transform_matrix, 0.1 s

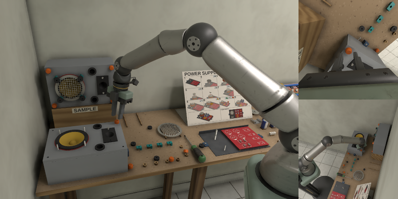R 676 -172 163, 9 15 -98, -95 31 -4, 29. Base. Camera 295 597 670, 26 -85 -45, -95 -31 4
matrix: -0.301 -0.949 0.089 0.676 -0.938 0.312 0.154 -0.172 -0.174 -0.037 -0.984 0.163; gripper: 0.029
base: 0.000 0.000 0.000

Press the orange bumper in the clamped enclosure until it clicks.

matrix: -0.292 -0.956 0.019 0.677 -0.956 0.293 0.033 -0.171 -0.038 -0.009 -0.999 0.159
